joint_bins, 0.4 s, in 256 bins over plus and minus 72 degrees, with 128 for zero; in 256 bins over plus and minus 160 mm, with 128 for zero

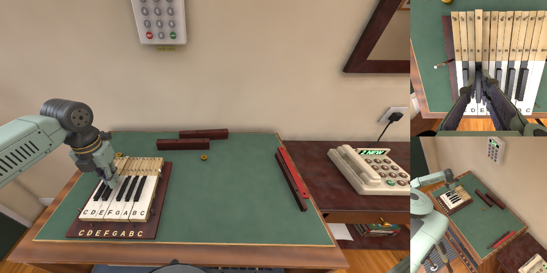R joints -77 106 80 115 71 92 -14, 636 125 82, 1 0 -100, -42 -91 -1, 10. Torso joints 617. Base. Camera 234 -34 517, 71 -31 -64, -40 -92 0

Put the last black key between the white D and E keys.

128 127 129 129 129 127 128 1 128 128 128 128
